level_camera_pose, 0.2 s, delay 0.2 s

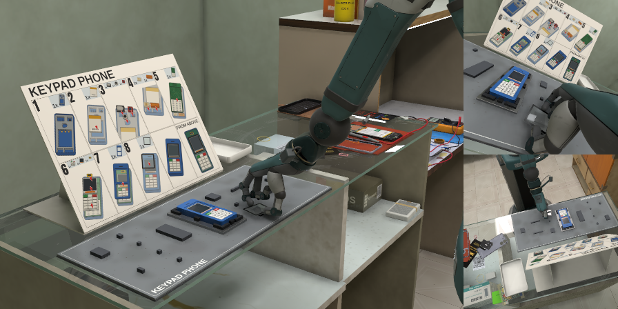R 49 526 1144, -22 96 -16, -64 -2 77, 22, tips 17 21 107, 17 71 107, 7 44 69. Camera 534, 0 33 94, 100 1 0
R512632536478596484436498577022t500500500i500500500m500500500

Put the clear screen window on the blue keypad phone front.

R512629535478596484435498576019t500501500i500499499
